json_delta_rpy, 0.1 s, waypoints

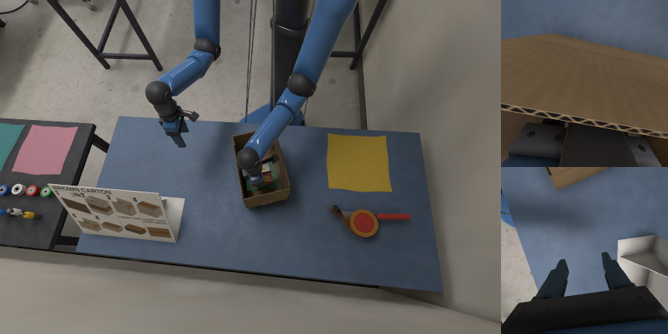R 555 -143 246, 12 10 -99, 88 44 15, 60. L 537 170 102, -6 11 -99, -78 -63 -3, 49. Base. Camera 792 330 1067, -28 -21 -94, -46 89 -6

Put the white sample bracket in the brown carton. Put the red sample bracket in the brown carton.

{"right": {"position": {"x": 0.3, "y": -0.2, "z": -0.6}, "rotation": {"roll": 0.1, "pitch": 0.3, "yaw": 0.0}}, "left": {"position": {"x": 0.3, "y": 0.0, "z": -23.4}, "rotation": {"roll": 0.3, "pitch": -2.4, "yaw": 0.0}, "grip": 0.47}, "base": {"forward": 0.2, "left": -0.8, "turn_left": 0.0}}
